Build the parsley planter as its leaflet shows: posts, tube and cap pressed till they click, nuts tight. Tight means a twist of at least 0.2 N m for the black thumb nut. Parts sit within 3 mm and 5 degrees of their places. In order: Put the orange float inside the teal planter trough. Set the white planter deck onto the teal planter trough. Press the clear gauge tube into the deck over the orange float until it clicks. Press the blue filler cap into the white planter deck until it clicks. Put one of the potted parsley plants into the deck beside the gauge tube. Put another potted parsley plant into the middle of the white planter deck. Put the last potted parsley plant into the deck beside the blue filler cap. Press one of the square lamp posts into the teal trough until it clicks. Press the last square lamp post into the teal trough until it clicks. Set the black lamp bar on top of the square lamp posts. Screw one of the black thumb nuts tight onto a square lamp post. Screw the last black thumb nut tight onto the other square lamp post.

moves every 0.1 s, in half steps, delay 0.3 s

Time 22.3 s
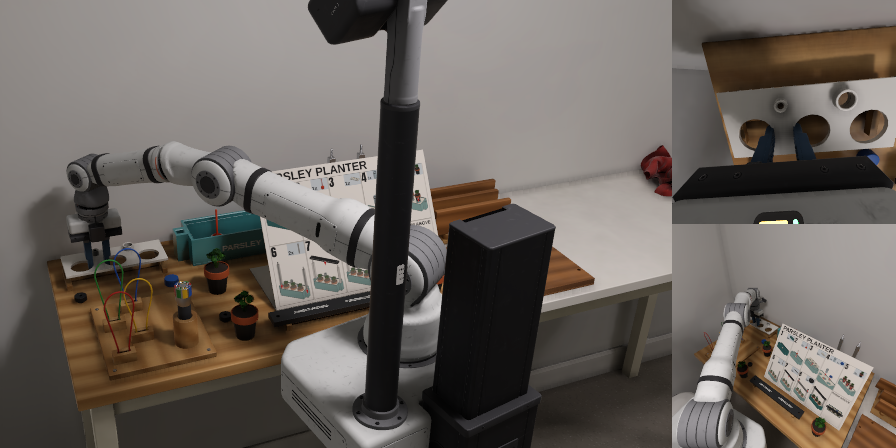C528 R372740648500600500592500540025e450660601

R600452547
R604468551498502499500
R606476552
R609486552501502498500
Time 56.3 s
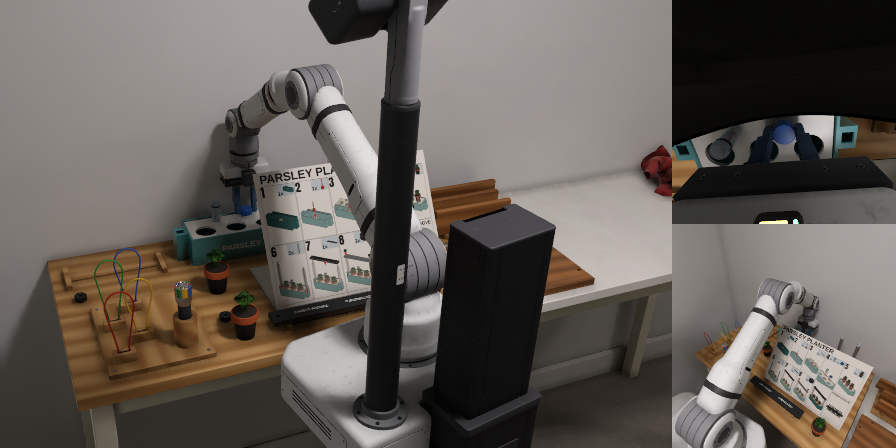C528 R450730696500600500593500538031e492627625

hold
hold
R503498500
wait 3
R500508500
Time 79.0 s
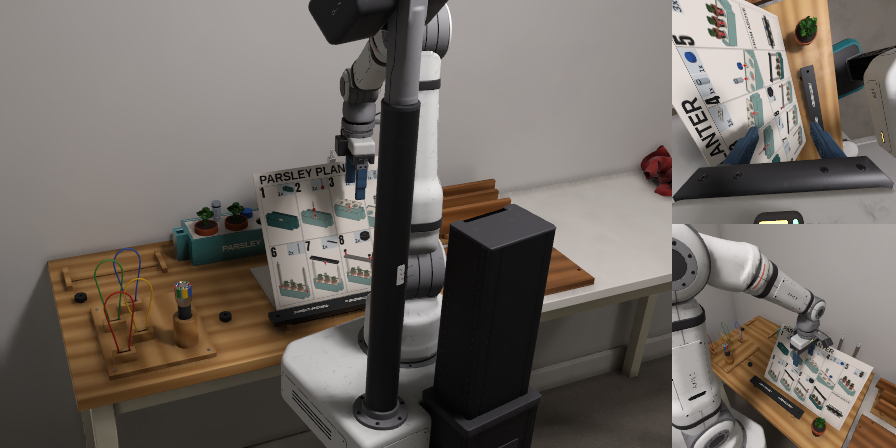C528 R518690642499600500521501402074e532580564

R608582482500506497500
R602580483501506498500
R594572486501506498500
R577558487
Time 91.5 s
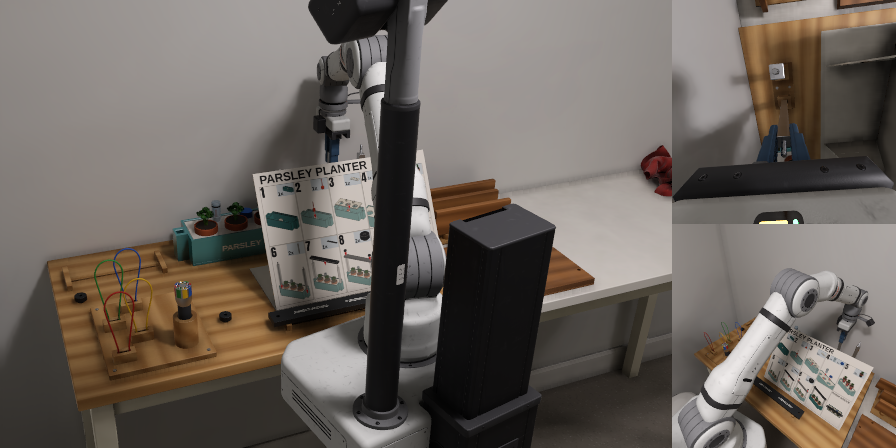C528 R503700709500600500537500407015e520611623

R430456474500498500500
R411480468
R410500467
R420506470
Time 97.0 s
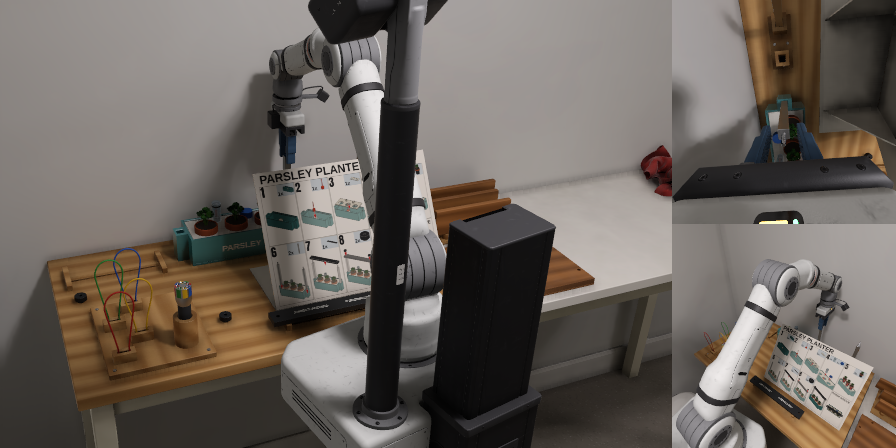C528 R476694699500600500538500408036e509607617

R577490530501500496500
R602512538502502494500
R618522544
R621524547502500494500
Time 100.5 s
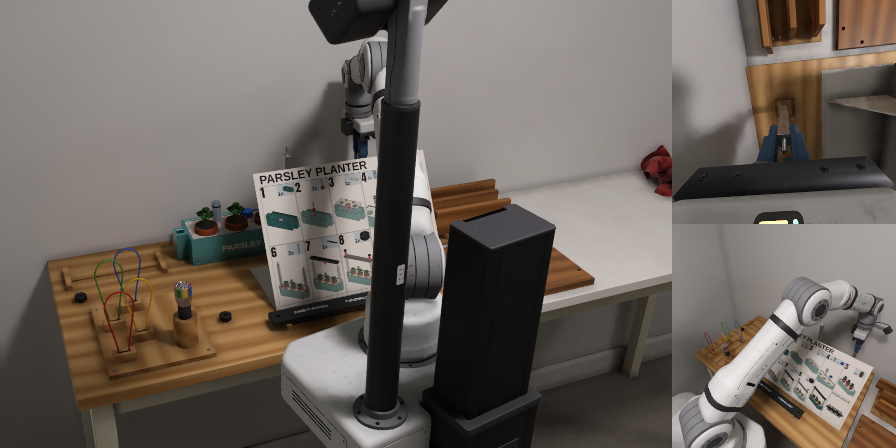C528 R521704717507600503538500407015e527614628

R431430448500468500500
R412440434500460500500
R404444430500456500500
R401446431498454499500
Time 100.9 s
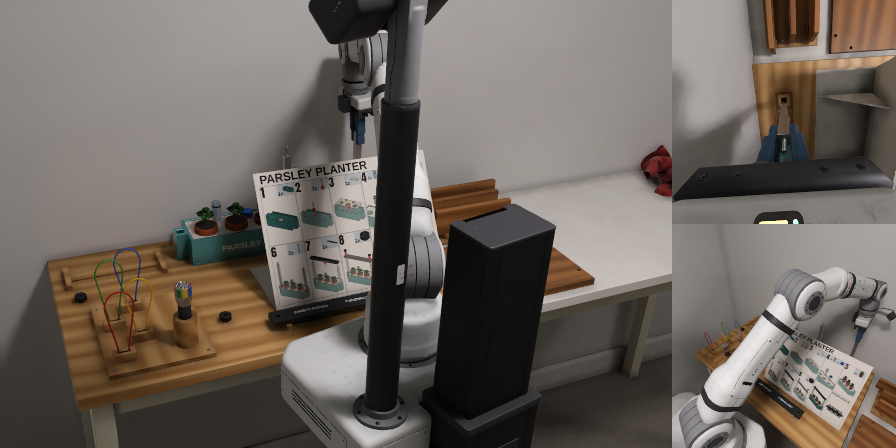C528 R517688714506600503544500410015e525608622

R399448431497454500500
R395452435499452502500
R391456440499452502500
R386460446500450500500
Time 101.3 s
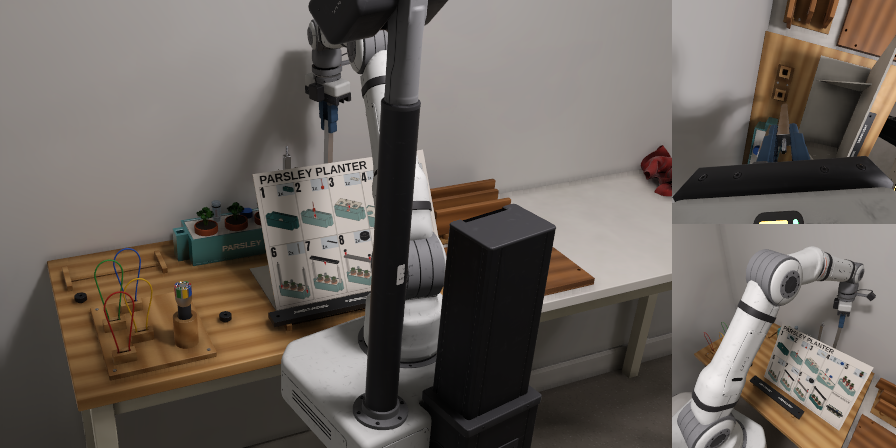C528 R498675700506600505569500428015e519598608

R380464452500450500500
R378472458500450500500
R375476464499450502500
R373482469499450502500
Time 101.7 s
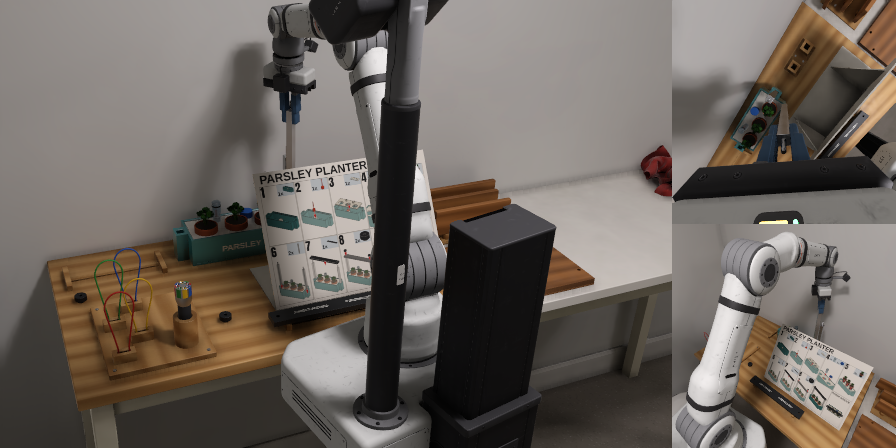C528 R475666687503600507590500456015e513594600

R369488474500450500500
R368498478500450500500
R373510482500450500500
R386538486502456501500
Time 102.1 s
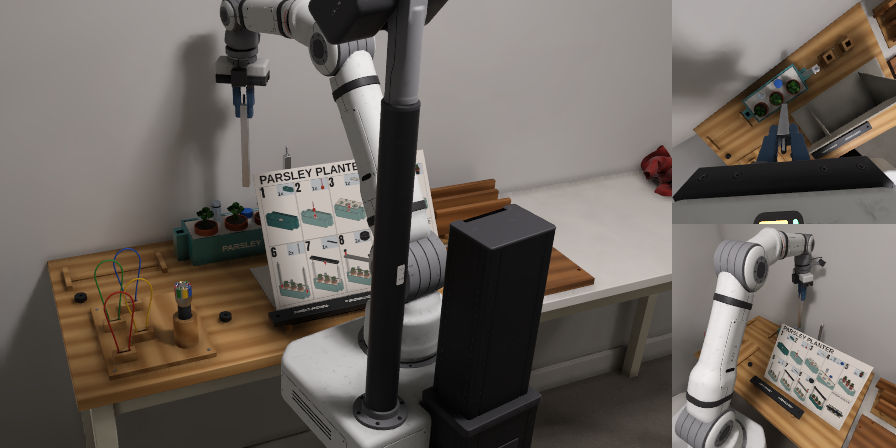C528 R449661679501600507600500491015e502597599

R403564487502464501500
R434586491499476502500
R463592497499486502500
R487576500
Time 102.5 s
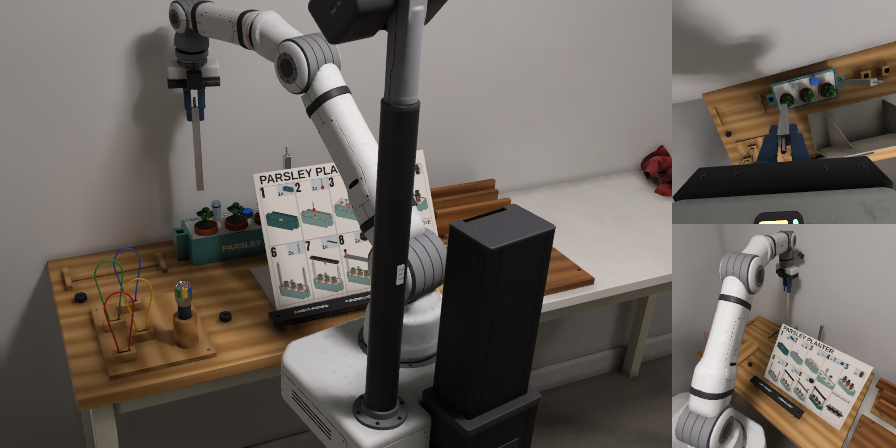C528 R423664675499600507597499526015e488607602

R496548499502498501500
R500522500
hold
R503500500
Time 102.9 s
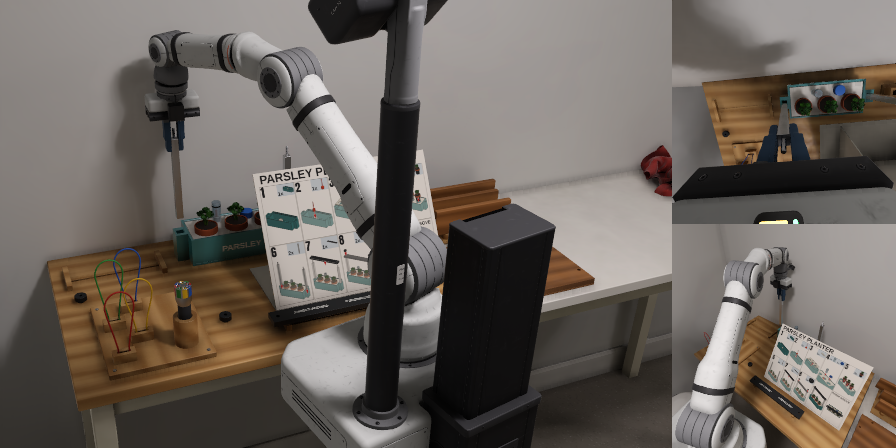C528 R413681674498600506593500538015e481613605

hold
hold
R500510503
R500520503
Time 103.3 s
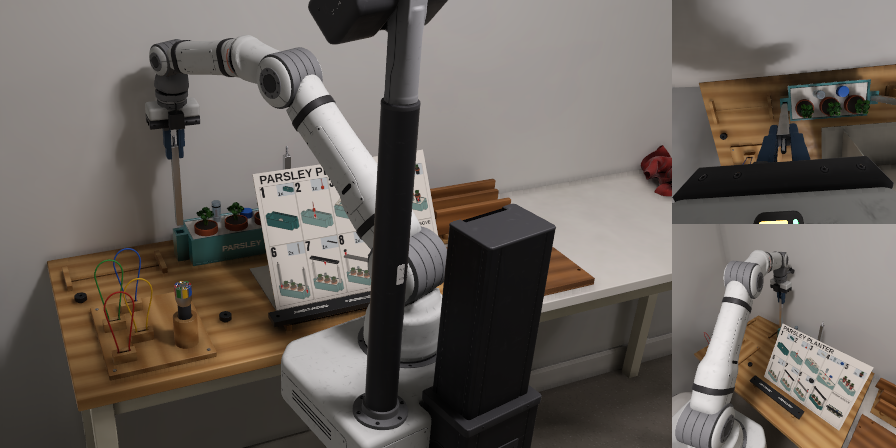C528 R413684674497600507592500538015e481613605

R500526503
R500522500
R500518500
R500516500
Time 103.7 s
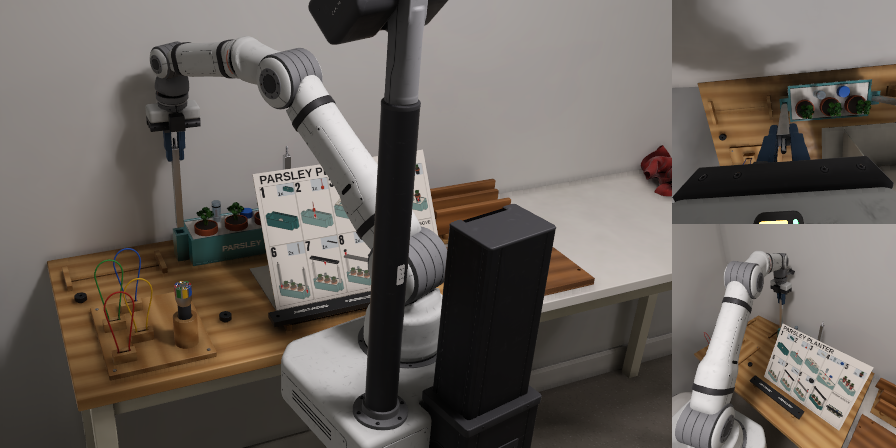C528 R413686674497600507592500538015e481614605

R500510500
hold
R501500498
hold
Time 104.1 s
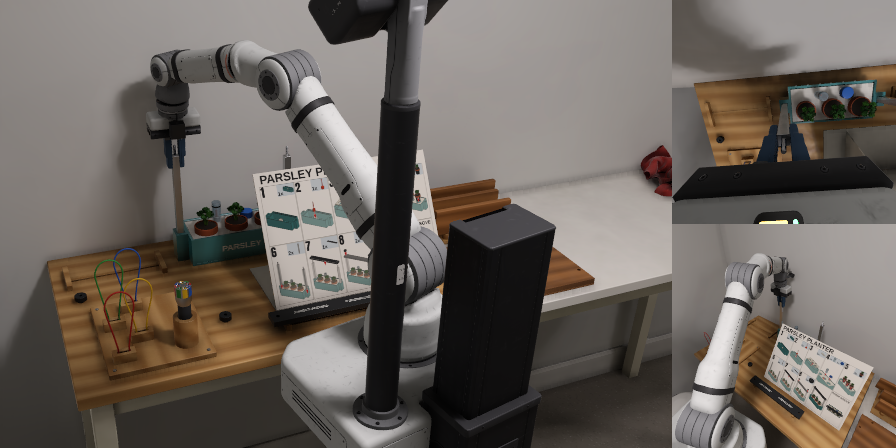C528 R413691674497600507592500538015e480615606

hold
R500514500
R500530500
R500536500
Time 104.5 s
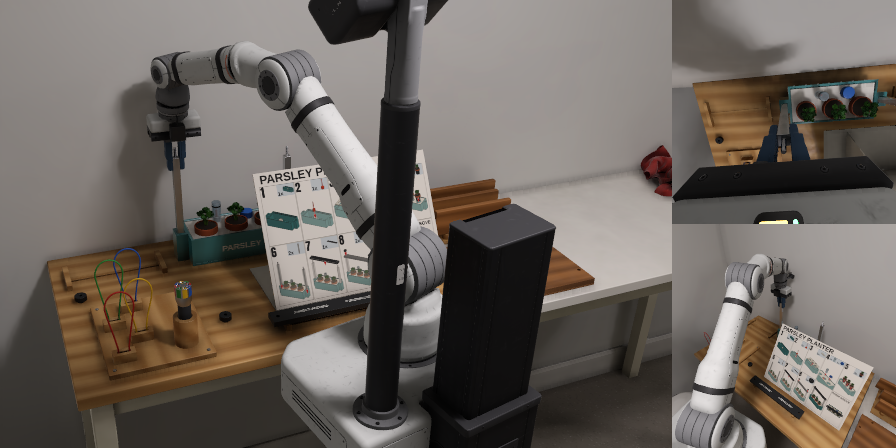C528 R413691674497600507592500538015e480615606

R500530500
R500526500
R500522500
R500522500
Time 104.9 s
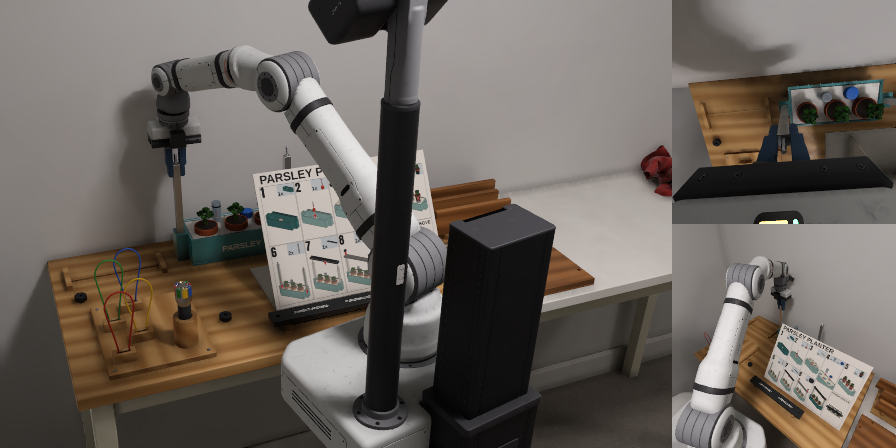C528 R413696674497600507592500538015e480616606

R500526500
hold
R499526502
hold
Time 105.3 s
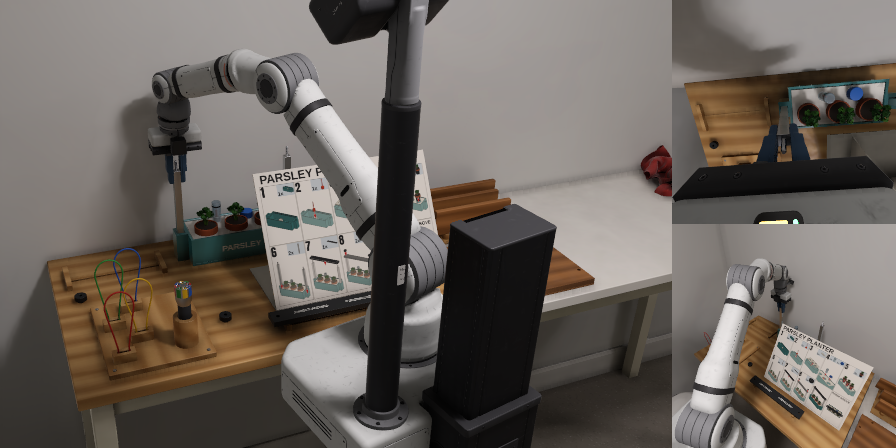C528 R413700674497600507592500538015e479617607

hold
R499516502
R500506500
R501498498
R503490497
hold
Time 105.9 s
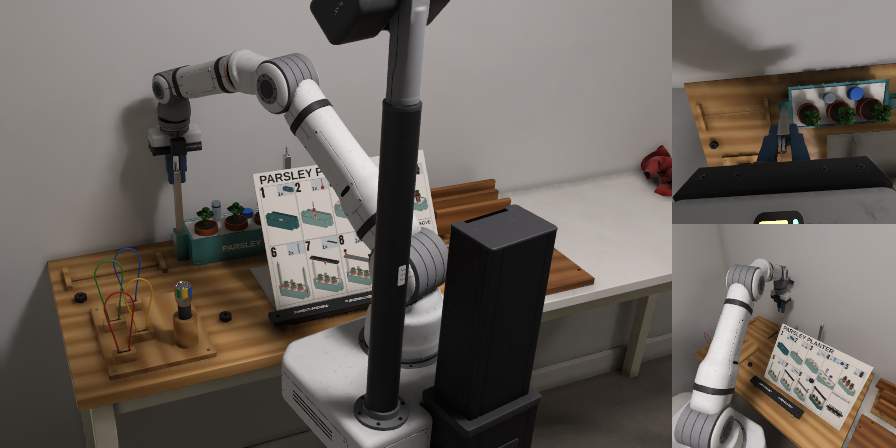C528 R413700674497600507592500538015e479617607

hold
R501494498
R501496498
R501498498
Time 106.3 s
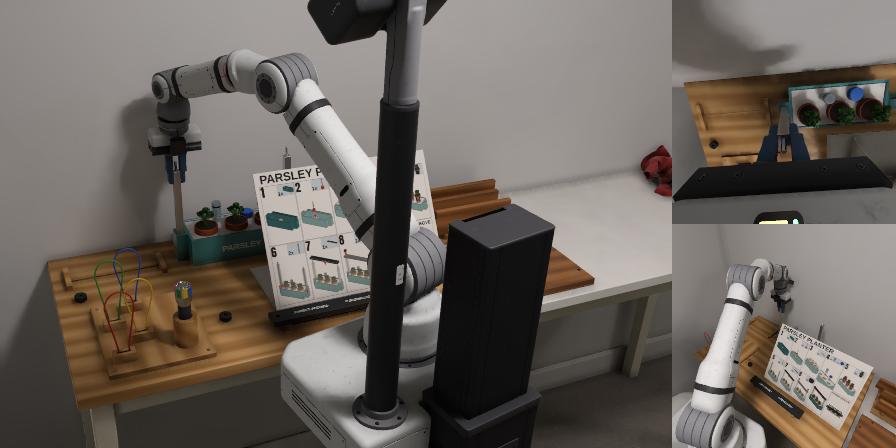C528 R413700674497600507592500538015e479616606

R501498498500502500521
hold
hold
hold
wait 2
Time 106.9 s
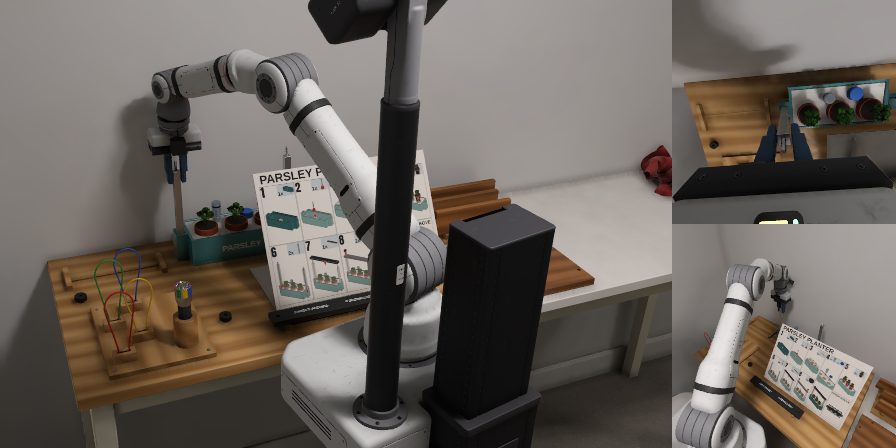C528 R413700674497600507592500538024e479616607

R501496498
R501480498
R500456500
R501430498
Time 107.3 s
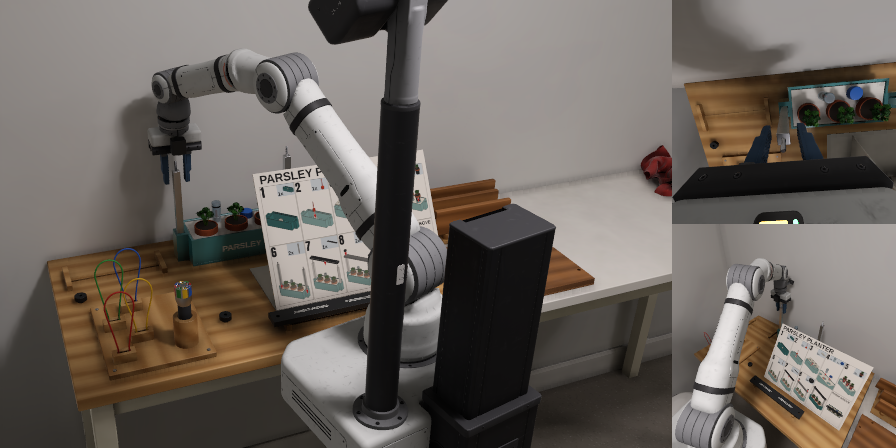C528 R413700674497600507593500538036e479616606

R504414495500498500522
R513426482499492502500
R521452463497486500500
R538488438496476502500
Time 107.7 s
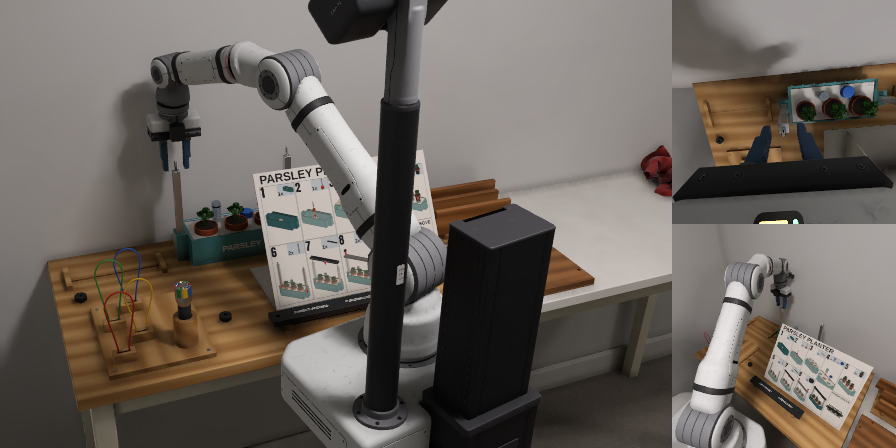C528 R413689674497600507593500538036e480614605

R549512416495466503500
R561526399495460503500
R566528393493458502500
R569532393492456501500
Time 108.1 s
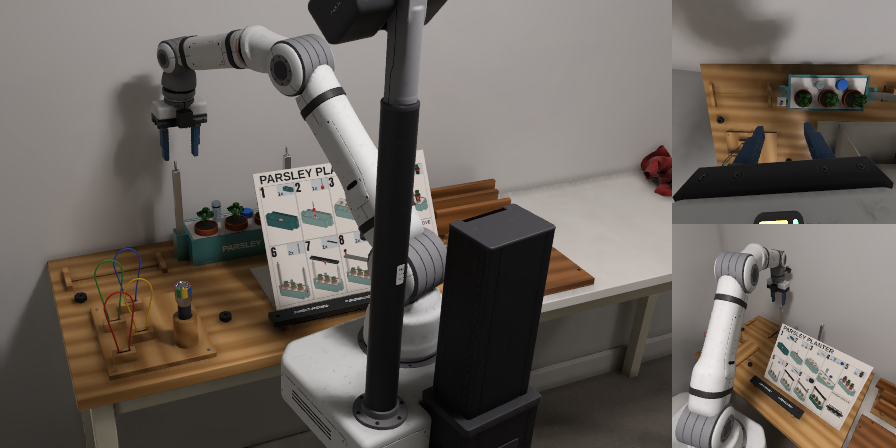C528 R419682664495600504587502550058e486606599

R572534396492456501500
R577538402493456499500
R584542412493454499500
R592550424493454499500
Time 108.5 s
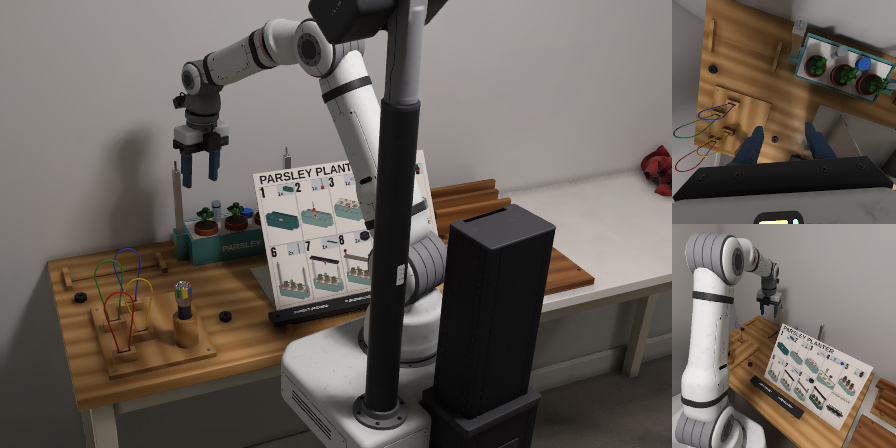C528 R433688642493600497567507574058e498593586

R599554435496454499500
R603558449496456499500
R608560461497456497500
R612564478497458497500
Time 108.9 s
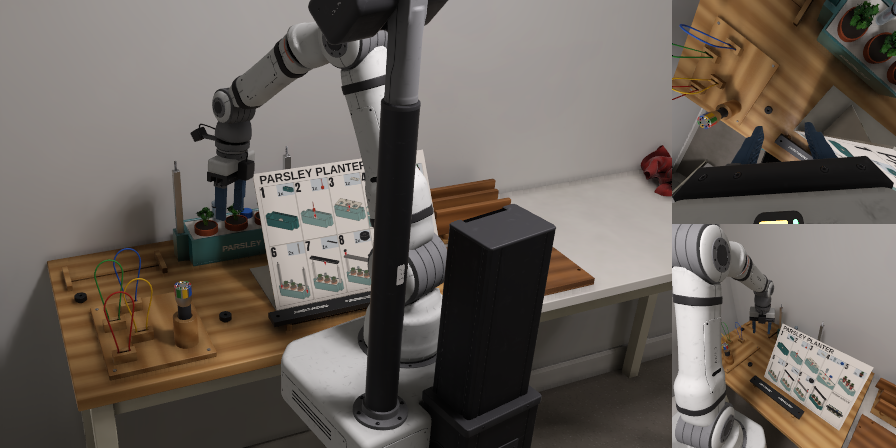C528 R452697625495599491540510591058e509586577

R611566488498460499500
R610568498501462498500
R611568503501462498500
R611568503501462498500
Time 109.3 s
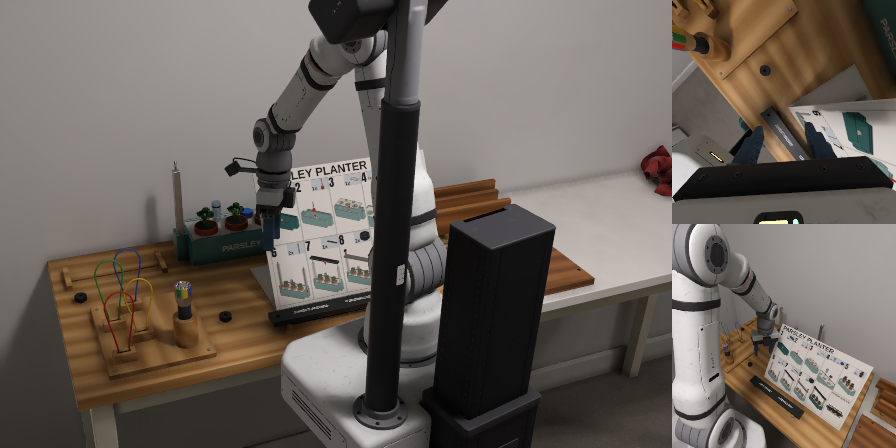C528 R474710618498599488510512599058e516584575

R611568503501462498500
R602562504500464497500
R590554503500470497500
R567542505501478498500
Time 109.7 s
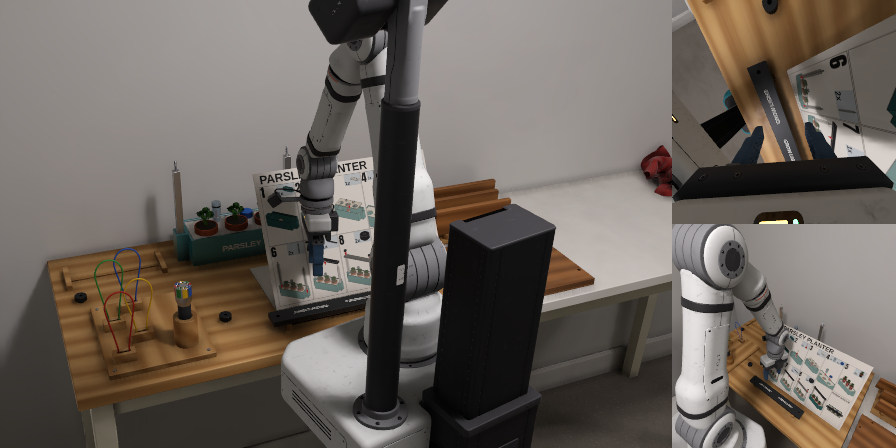C528 R497724618501599488483512598058e518585581

R544528504501486498500
R521512503501492498500
hold
hold
